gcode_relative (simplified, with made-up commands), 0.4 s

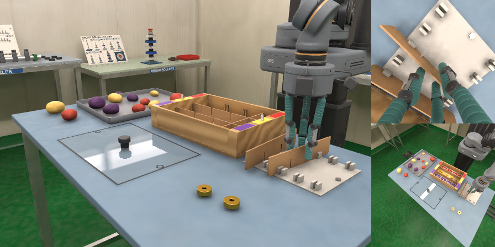R 438 281 39, 0 0 -100, 8 100 0, 31. Base. Camera 1079 649 336, -60 -74 -32, -77 63 0

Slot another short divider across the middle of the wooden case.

G91 G1 X0.0 Y0.0 Z0.0 A0.0 B0.0 C0.0 S0.0
